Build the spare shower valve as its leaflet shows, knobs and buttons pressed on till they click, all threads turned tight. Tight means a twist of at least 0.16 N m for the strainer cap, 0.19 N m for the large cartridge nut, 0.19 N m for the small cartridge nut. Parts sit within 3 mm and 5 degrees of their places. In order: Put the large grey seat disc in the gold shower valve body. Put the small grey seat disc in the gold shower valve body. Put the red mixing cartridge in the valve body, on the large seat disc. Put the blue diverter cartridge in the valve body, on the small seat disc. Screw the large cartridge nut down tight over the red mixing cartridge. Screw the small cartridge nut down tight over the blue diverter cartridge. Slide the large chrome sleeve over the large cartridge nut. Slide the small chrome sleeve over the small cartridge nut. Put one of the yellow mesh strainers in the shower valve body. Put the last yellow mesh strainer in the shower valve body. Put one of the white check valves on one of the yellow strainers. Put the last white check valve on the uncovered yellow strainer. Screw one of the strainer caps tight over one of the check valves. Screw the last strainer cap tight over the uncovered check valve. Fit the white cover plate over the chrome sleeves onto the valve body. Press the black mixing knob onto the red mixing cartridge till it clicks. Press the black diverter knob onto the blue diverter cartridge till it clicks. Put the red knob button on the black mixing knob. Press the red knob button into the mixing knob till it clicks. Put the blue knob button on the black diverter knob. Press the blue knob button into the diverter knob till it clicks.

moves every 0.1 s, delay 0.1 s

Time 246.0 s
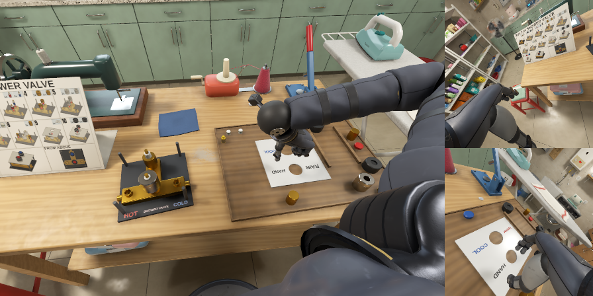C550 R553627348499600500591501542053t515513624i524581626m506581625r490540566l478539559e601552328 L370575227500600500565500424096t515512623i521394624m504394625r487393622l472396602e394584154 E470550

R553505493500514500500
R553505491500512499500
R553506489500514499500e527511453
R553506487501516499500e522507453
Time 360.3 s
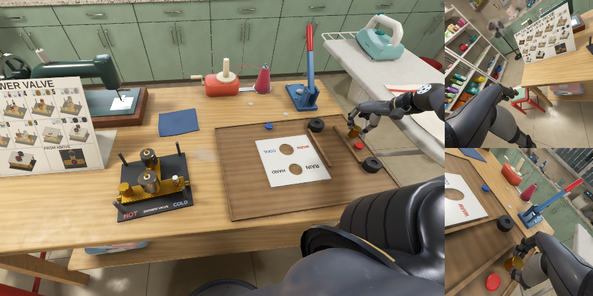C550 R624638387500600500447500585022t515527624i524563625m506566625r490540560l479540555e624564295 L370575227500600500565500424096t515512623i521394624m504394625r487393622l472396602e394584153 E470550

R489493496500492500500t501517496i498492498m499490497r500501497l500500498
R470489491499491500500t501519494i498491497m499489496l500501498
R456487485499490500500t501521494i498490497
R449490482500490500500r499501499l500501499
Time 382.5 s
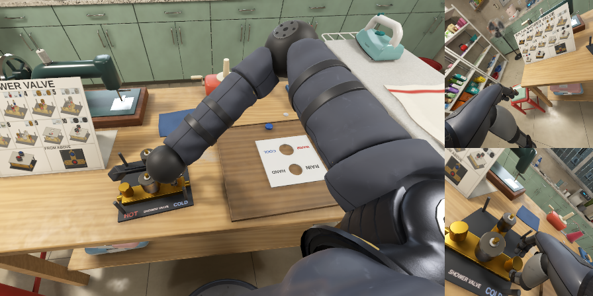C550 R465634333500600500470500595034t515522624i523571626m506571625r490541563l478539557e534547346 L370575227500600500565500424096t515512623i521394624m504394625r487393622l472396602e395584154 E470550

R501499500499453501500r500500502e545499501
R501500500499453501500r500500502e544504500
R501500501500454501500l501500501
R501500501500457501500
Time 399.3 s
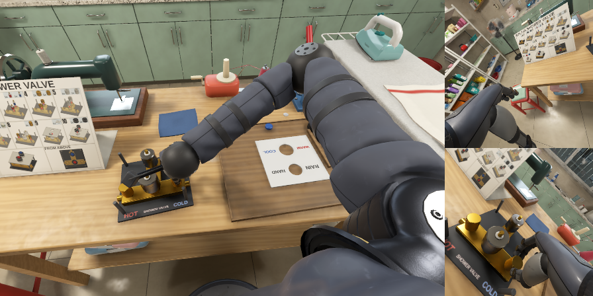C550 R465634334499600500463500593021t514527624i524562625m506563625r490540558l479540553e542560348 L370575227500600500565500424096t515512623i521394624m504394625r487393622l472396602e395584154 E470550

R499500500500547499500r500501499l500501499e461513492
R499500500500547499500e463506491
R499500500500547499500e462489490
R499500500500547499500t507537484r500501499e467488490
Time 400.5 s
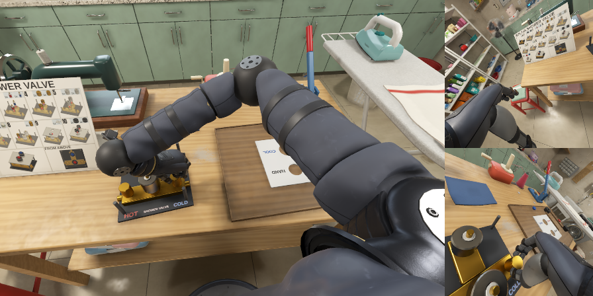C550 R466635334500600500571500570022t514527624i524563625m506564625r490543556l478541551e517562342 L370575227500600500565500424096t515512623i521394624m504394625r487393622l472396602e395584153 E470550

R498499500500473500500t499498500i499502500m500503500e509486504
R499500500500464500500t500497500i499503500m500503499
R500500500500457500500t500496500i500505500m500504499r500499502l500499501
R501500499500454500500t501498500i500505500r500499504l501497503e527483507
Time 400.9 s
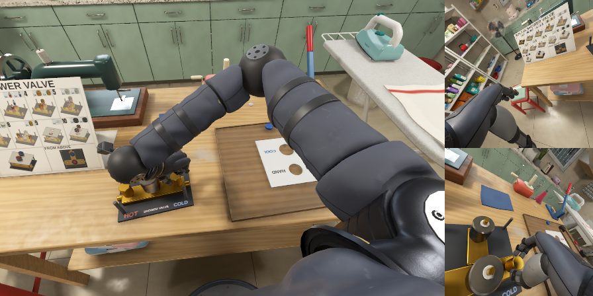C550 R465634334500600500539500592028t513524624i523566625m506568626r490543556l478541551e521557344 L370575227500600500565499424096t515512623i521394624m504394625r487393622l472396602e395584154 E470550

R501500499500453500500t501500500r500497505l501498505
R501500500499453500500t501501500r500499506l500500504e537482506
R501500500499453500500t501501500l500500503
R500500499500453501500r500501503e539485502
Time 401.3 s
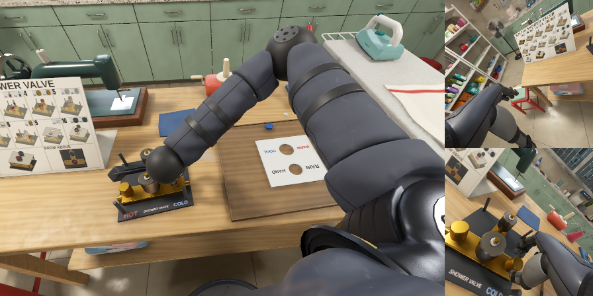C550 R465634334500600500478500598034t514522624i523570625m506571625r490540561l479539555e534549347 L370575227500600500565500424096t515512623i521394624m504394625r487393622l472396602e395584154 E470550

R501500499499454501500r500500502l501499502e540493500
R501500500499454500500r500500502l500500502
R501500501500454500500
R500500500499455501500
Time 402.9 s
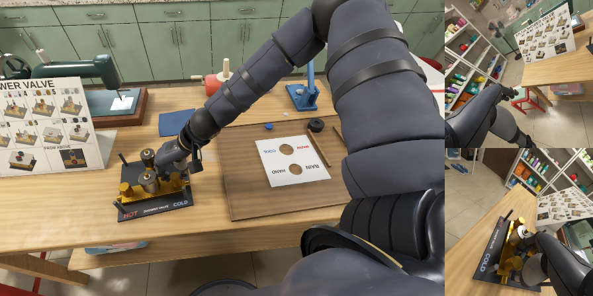C550 R465634333500600500400500500027t515524625i523566625m506566625r490541566l478539559e547532344 L370575227500600500565500424096t515512623i521394624m504394625r487393622l472396602e394584154 E470550

R499500499500508500500i500501500m501498500
R501501499500516499500t502517496i499495498m500496498r500500499l501500499
R501501500500525500500t504531491i498488496m499490495r500500497l501500497
R500500501500535500500t505538485i498483494m499484492
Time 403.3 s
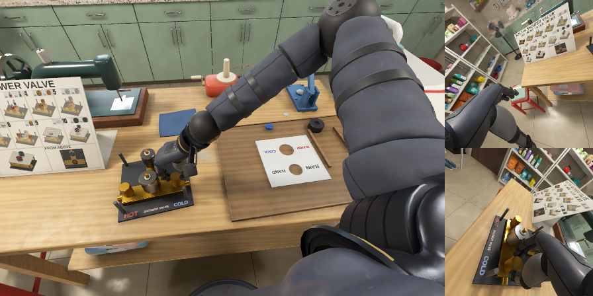C550 R465634333501600500401501513025t514524625i523563625m507564626r490541566l479539559e554541346 L370575227500600500565500424096t515512623i521394624m504394625r487393622l472396602e395584154 E470550

R499500501501543500500m499483492r500500497l501500497e492529504
R499500501501547500500t505536485i497481493m499481492r500500497
R499500500501547500500l500500498e466518502
R499500500500547500500m499482492r500500497l500500498
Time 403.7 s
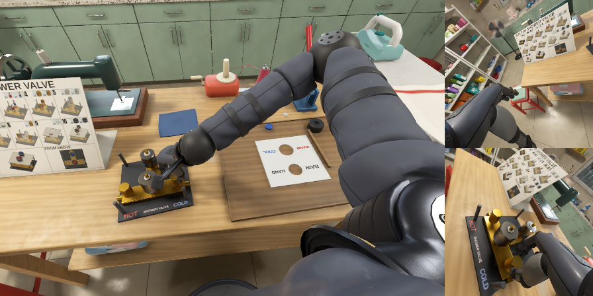C550 R465635334500600500426500567021t514527624i525562625m506563625r491540562l479539555e552554348 L370575227500600500565500424096t515512623i521394624m504394625r487393622l472396602e395584154 E470550

R499500500500547500500e457512498
R499500500500547499500r499500497l500501498e454507495
R499500500501547499500
R499500500501547499500e464515492
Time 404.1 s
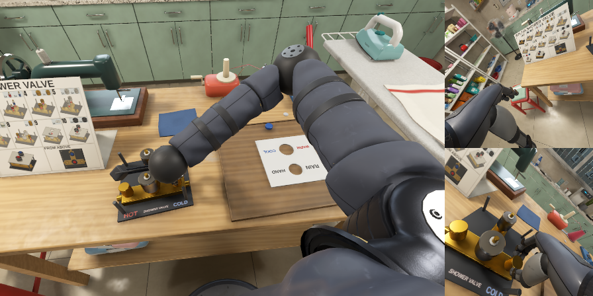C550 R465634334500600499487501599021t514527624i524562625m505563625r490540559l479539553e535560347 L370575227500600500565500424096t515512623i521394624m504394625r487393622l472396602e395584154 E470550

R499500500500547499500r500501499l500501499e464501491
R499500501500547500500e464486490
R499500501500544500500e472490491
R499499500500528499500r500501499l500501499
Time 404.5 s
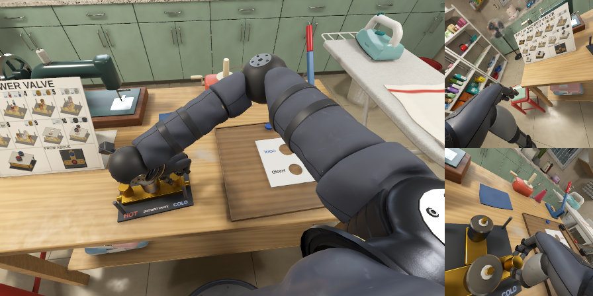C550 R466634334500600500547500588021t514527624i524562625m505563625r490541557l478541552e520561343 L370575227500600500565500424096t515512623i521394624m504394625r487393622l472396602e394584154 E470550

hold
R499500501500502500500
Rr500501499
hold
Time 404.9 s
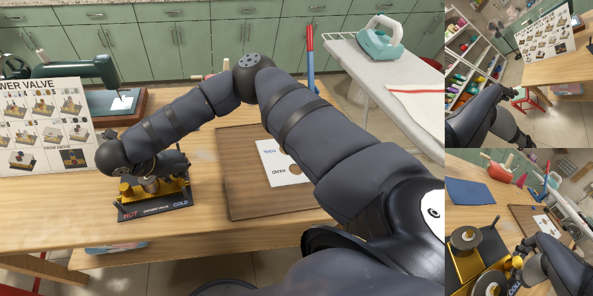C550 R466634334500600500574499568021t514527624i524562625m505563625r490542556l478542551e516561342 L370575227500600500565500424096t515512623i521394624m504394625r487393622l472396602e394584154 E470550

R499499501499499500500t505528490i497485495m500486494
R499499501499494500500t502510498i499495499m500495498
R499499500500488501500t500499500i500501500m500501500r500499501
R499498500500480501500t500498500i500502500m500502500
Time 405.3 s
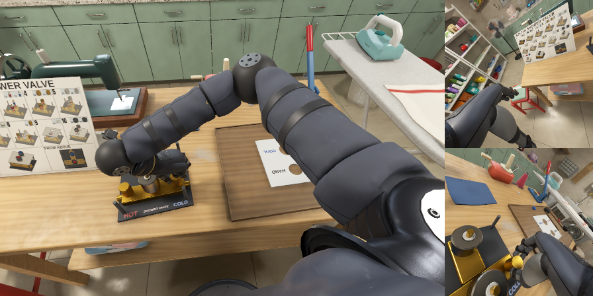C550 R466634334501600500573500568021t514527624i524563626m504563626r490543556l478542551e517560342 L370575227500600500565500424096t515512623i521394624m504394625r487393622l472396602e395584154 E470550

R498499500500473500500t499497500i500503500m500503500
R499500500500465500500t499496500i500504500m500503500e514484505
R500500500500457500500t500497500i500505500m501505500r500498503l500498504
R500499500500453500500t501499500r500499506l500499503e527480507
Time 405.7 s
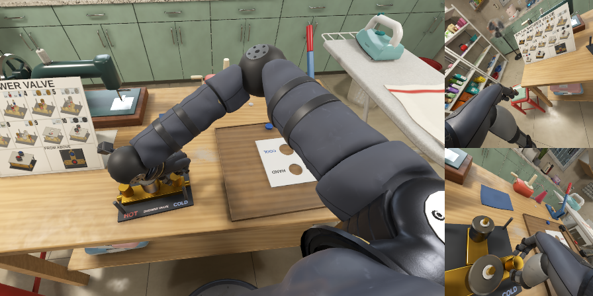C550 R465634334500600500539500592029t514523625i524567626m504567626r490542557l478542551e521556344 L370575227500600500565500424096t515512623i521394624m504394625r487393622l472396602e395584154 E470550

R501500499500453500500t501501500m502502500l501498505
R501500499500454500500r500499503l501499503
R500500500499454500500r500500502e538484504
R500500500499453500500r500500502l500500502
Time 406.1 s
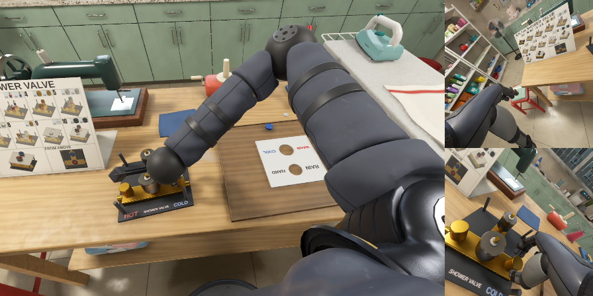C550 R465634334500600500470500595033t515522625i524570626m506571626r490540563l479539556e534549347 L370576227500600500565500424096t515512623i521394624m504394625r487393622l472396602e395584154 E470550

R501500500499453501500r500500502e544496501
R501500500499453501500r500500502l500500502
R501500501500454501500l500500502
R500500500500456501500
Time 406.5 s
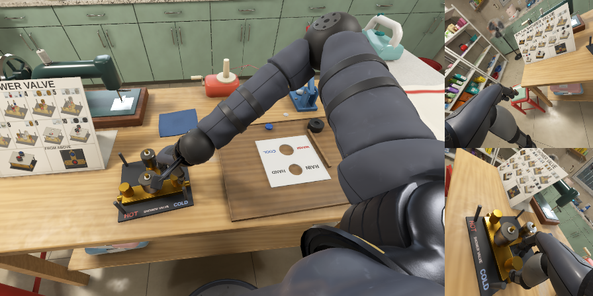C550 R465634333501600500415501553033t515523625i524570626m506571626r490540565l478539558e550545347 L370575227500600500565500424096t515512623i521394624m504394625r487393622l472396602e395584154 E470550

R500500499499458500500
R499498501499471500500
hold
hold
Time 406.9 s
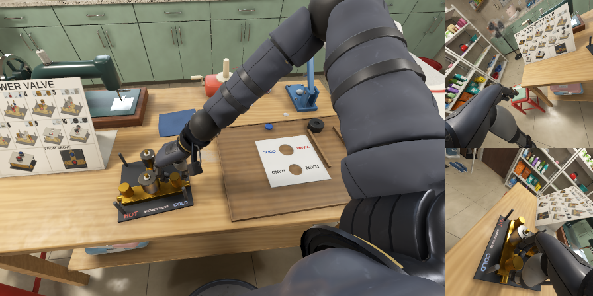C550 R466634333500600500400500497033t515523625i524570626m506571626r490540566l478539559e545529343 L370575227500600500565500424096t515512623i521394624m504394625r487393622l472396602e395584154 E470550

hold
R500500501
R499500500500500500500
Rt500506500i500493500m500494500
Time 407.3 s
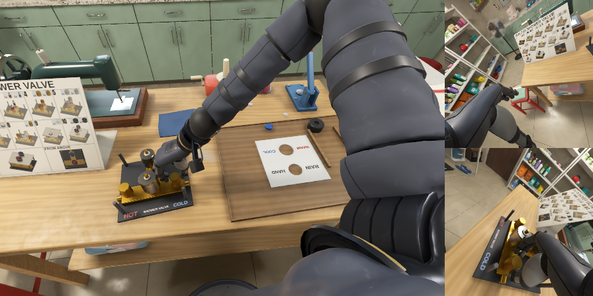C550 R465634333500600500400500496033t515523625i524570626m506571626r490540566l478539559e543528343 L370575227500600500565500424096t515512623i521394624m504394625r487393622l472396602e394584153 E470550

R500501500500502500500
R500501501500504500500t500501499i500493499m500494499e513514505
R500501501500504500500t501500499i500493499m500494499e513514505
R500501500500503500500i499498500m500494500
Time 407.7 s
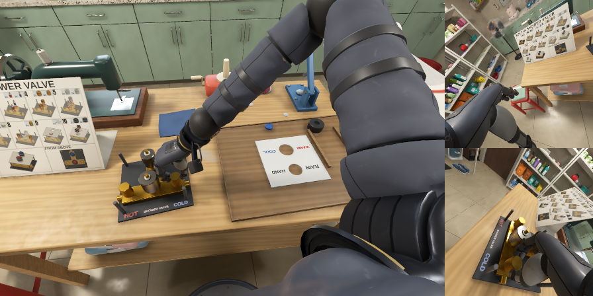C550 R465634333500600500400500499026t514524625i524564626m506565626r490540566l478539559e546531344 L370575227500600500565500424096t515512623i521394624m504394625r487393622l472396602e395584154 E470550

R500501500500505500500t501511498i499496498m500496498
R501501499500509500500t502525493i498490496m499491495r500501498l501500498e518522505
R501501499500517500500t504536488i497485495m499487493r500500497
R501500500500527500500t505535487i497485495m499485493l501501497
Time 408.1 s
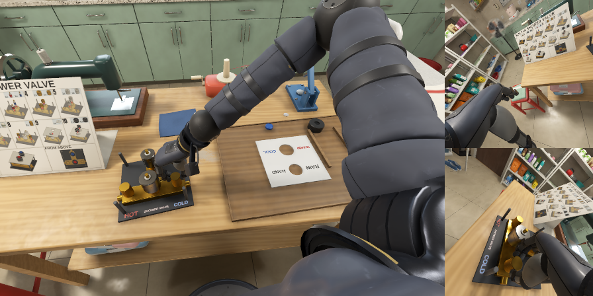C550 R465634333500600500400500507023t513525624i524562625m506563625r490540565l479539559e551537346 L370575227500600500565500424096t515512623i521394624m504394625r487393622l472396602e395584154 E470550

R500500501500537500500t507536486i497483494m499484493r500500497
R499500501500544500500t507534486i497482493m499483492r500500497l500500498e490528504
R499500501501547500500r500500497l500500498
R499500500501548500500r500500497l500500498e464518502
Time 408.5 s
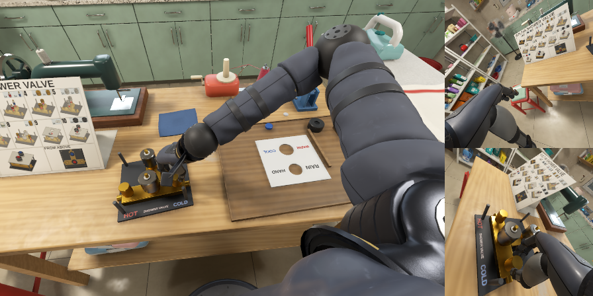C550 R465634333501600499417501556021t514527624i524563625m505563625r490540561l479540556e554552348 L370575227500600500565500424096t515512623i521394624m504394625r487393622l472396602e394584154 E470550

R499500500501548500500
R498500500500547500500t505534486r500501497l500501498e456513497
R498500500500547500500e456507495
R498500501501547499500
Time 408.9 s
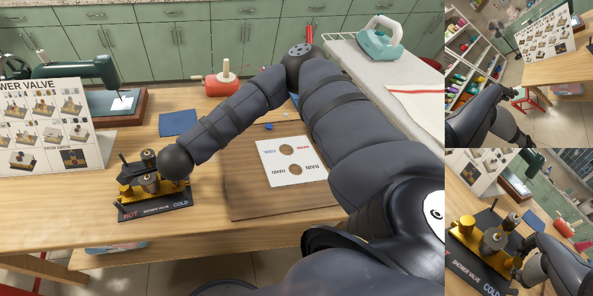C550 R465635334500600499474501596021t514527624i524563625m505562625r491540558l479540553e539559348 L370575227500600500565500424096t515512623i521394624m504394625r487393622l472396602e395584154 E470550

R499500501501547499500m501485493r499501499l500501498e463514491
R499500500500547500500e466500491
R499500500500547500500e466488490
R498500501500542499500r500502499e473492491
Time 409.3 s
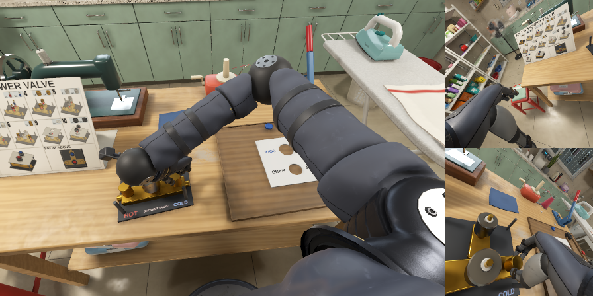C550 R466635334500600500534500594021t513527624i524562625m505563625r490541557l478542551e523562345 L370575227500600500565500424096t515512623i521394624m504394625r487393622l472396602e395584154 E470550

R498500501500524499500
R498500501500508500500
hold
hold
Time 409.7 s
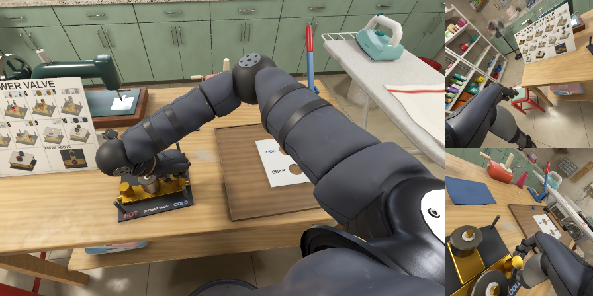C550 R466635334500600500574500567021t512527624i524562625m506564625r490543556l478542551e517561342 L370575227500600500565500424096t515512623i521394624m504394625r487393622l472396602e395584154 E470550

R498499500500494500500t505523493i498488496m500489495
R498498501500487500500t501506499i500497499m500497499
R498499501500480501500t499499500i500501500m500501500
R498499501500473501500t499498500i500502500m500502500e510487504
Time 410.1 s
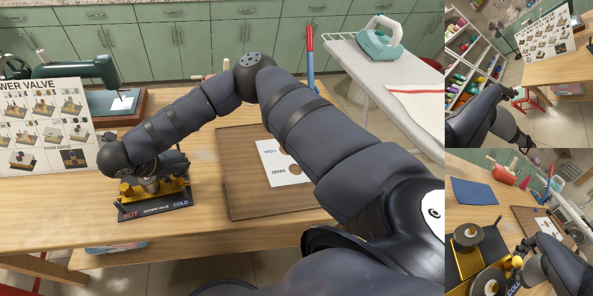C550 R466635334501600500570499572022t513527624i524563626m506564625r490543556l478542551e517560342 L370575227500600500565500424096t515512623i521394624m504394625r487393622l472396602e395584154 E470550

R499499500500464500500t500497500i499503500m500503500
R499499500500457500500t500496500i500506500m500504500r500499501l500500501e520481506
R500500499500454500500t502497500m500504500r500498504l500498504
R500500499500453500500t502500500l501497504e532483507
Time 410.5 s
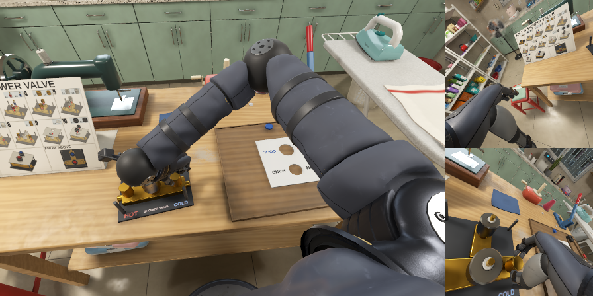C550 R465634334500600500523500597030t512523624i524567626m506568626r490543556l478542551e524554345 L370575227500600500565500424096t515512623i521394624m504394625r487393622l472396602e395584154 E470550

R500500500499453500500t502501500i500501500r500499506l500499504e536482506
R500500500499453500500l500500502
R501500499500453501500t501501500r500500504l500500502
R501500499500453501500e546497502
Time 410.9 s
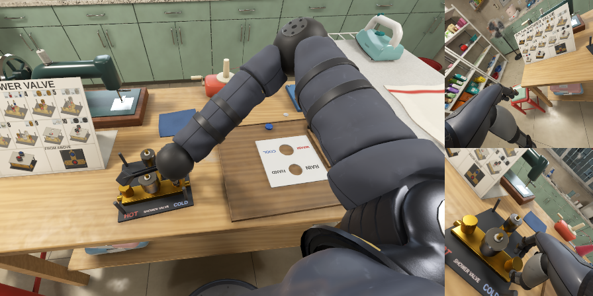C550 R465635334501600500454500589034t514522624i524570626m506571626r490541562l478540556e538547347 L370575227500600500565500424096t515512623i521394624m504394625r487393622l472396602e395584154 E470550

R501499500499453500500r500500502l501500502e544502500
R501500501499453500500
R500501500499455501500r500499501l500500502
R499500499499459501500r500499501
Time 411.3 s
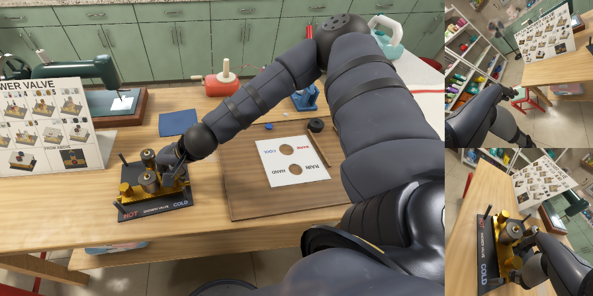C550 R465634333501600500407501537033t515523624i524570626m506571626r490541565l479540558e554545347 L370575227500600500565500424096t515512623i521394624m504394625r487393622l472396602e394584153 E470550

R499498501499472501500
R498497504500489501500
Rl501500501
R501500501
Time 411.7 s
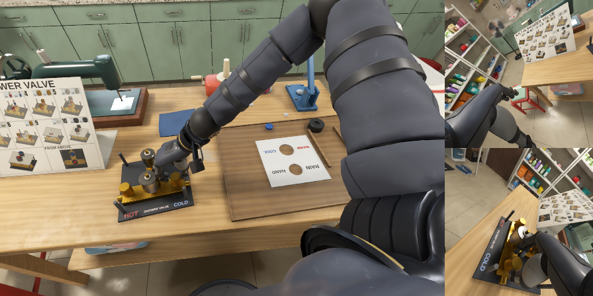C550 R466634333500600500400500495033t515522624i524570626m506571626r490540566l478539559e546530344 L370575227500600500565500424096t515512623i521394624m504394625r487393622l472396602e395584154 E470550

hold
hold
R499501499500502500500t500505500i500494500m500494500
R500501500500504500500
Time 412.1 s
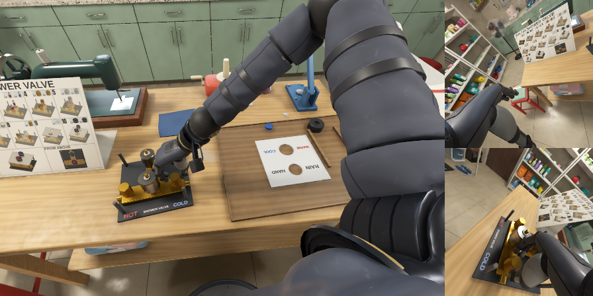C550 R465634333500600500400500496033t515523624i524570626m506571626r490540566l479539560e545530343 L370575227500600500565500424096t515512623i521394624m504394625r487393622l472396602e395584153 E470550

R501501501500504500500t500501500i500494500m500494500
R500500500500503500500t500499500i500494500m500494500e509511503
R499500499500504500500i500499500m500494500e510513503
R500501499500507500500t501508499i499496499m500497499e514519504
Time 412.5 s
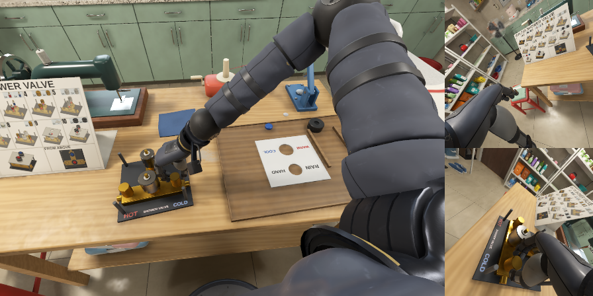C550 R465634333500600500400500500026t515524625i524565626m506565626r490540566l479539560e549535345 L370575227500600500565500424096t515512623i521394624m504394625r487393622l472396602e394584153 E470550

R501501500500515500500t502523494i498491497m500492496r500501498l500500498
R502501500500524500500t504535487i497484494m499487492r500500497
R501500501500534500500t505537485i497482493m499483491r500500497l501500497
R500500501500541500500m499482491r500500497e493528503
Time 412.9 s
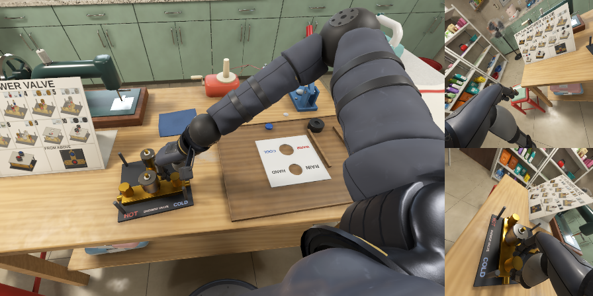C550 R465635333500600500403500523022t514526624i524562626m506563626r490540564l479539558e556546347 L370575227500600500565500424096t515512623i521394624m504394625r487393622l472396602e394584154 E470550

R499500501501543500500t505534486i497481492r500500497l501500498
R499500501501544500500r500500497l500500498
R499500500500544500500m500483492r500500497l500500498e463513501
R500500500500543500500
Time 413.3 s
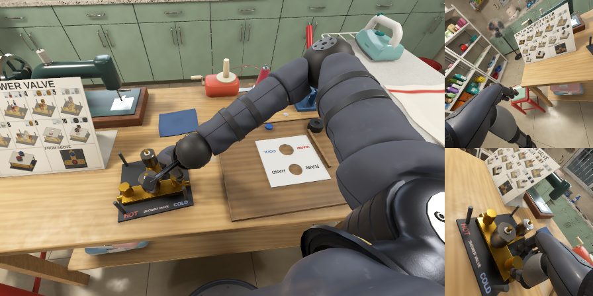C550 R465635334500600500435500576021t514526624i524562625m505563625r490540561l479539555e550557348 L370575227500600500565500424096t515512623i521394624m504394625r487393622l472396602e395584154 E470550

R500500500500543499500r500501497l500501498e460509497
R499500500500541499500e461508495
R499500499500526499500
Rt507535485r499501499l500501498
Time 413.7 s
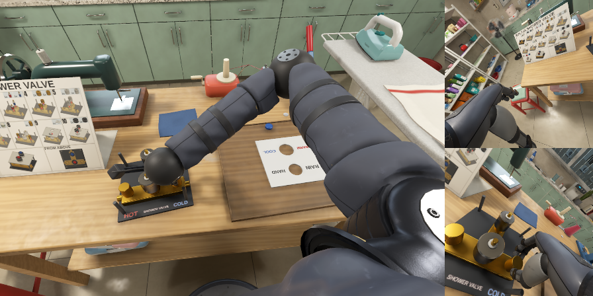C550 R465635334499600500493500600021t513526624i524561625m506563625r491541558l479540553e534562347 L370575227500600500565500424096t515512623i521394624m504394625r487393622l472396602e395584154 E470550

hold
hold
R499499500500494499500t506527491i497486495m499486494r500501499
R499498500500487500500t502509498i499495499m500495498r501500500
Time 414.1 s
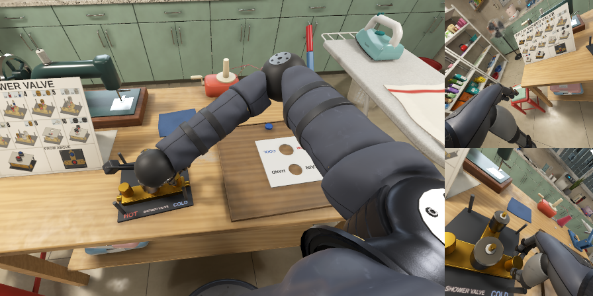C550 R465635334500600500501500600021t513527624i524562625m506563625r490542557l478541551e532562346 L370575227500600500565500424096t515512623i521394624m504394625r487393622l472396602e395584153 E470550

R500498499500480500500t499499500i500501500m500501500r500499500l500500501e515489503
R500499499500474500500t499498500i500502500m501502500
R499499499500465500500t499497500i500503500m500503500
R500500500500457500500t499497500i500504500m500504500e537485502
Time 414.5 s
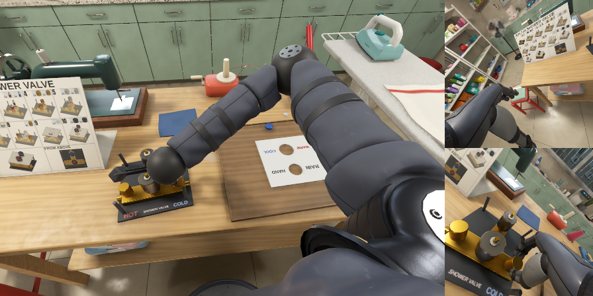C550 R465634333500600500473500596026t514524624i524564626m506565626r490541557l478541552e538559347 L370575227500600500565500424096t515512623i521394624m504394625r487393622l472396602e395584153 E470550

R501500500499454500500t500497500i500506500m500505500r500500502l501498503
R502500500499457500500t501500500r500499506l500499503e533485498
R501500500500473501500r500499505l500500504
R500499500i499501500l500500503
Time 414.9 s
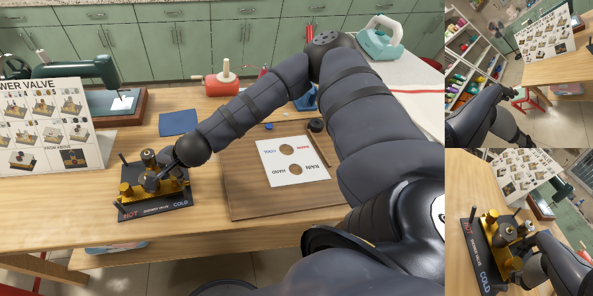C550 R465634333501600500425501567033t513521624i524569626m506570626r490541558l478540553e552552348 L370575227500600500565500424096t515512623i521394624m504394625r487393622l472396602e394584154 E470550

Rt501501500r500500502
Rr500500502l500500502
Rr500500502
Rr500500502
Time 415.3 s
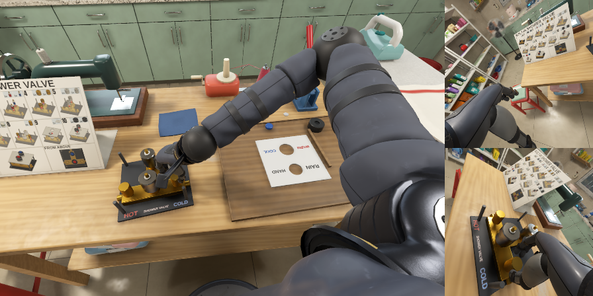C550 R465634333500600500416500554033t515522624i523570626m506571626r490540563l478540557e554551348 L370575227500600500565500424096t515512623i521394624m504394625r487393622l472396602e395584154 E470550

R501501501
R502501501r500501501l501499501
hold
Rr500500501
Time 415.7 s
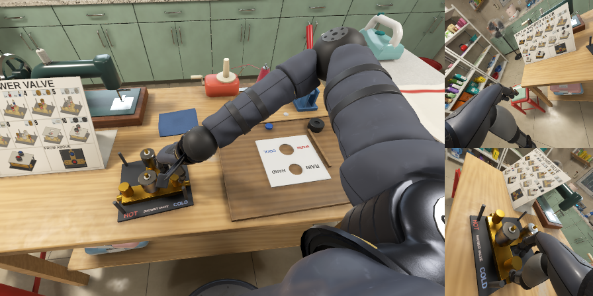C550 R466634334500600500416500554033t515523624i523570626m506571626r490540565l478540559e555552348 L370575227500600500565500424096t515512623i521394624m504394625r487393622l472396602e395584154 E470550

hold
hold
R500500500500501500500t500505500i500494500m500494500
R500501500500503500500
R500501499500504500500t500505500i500494500m500494500
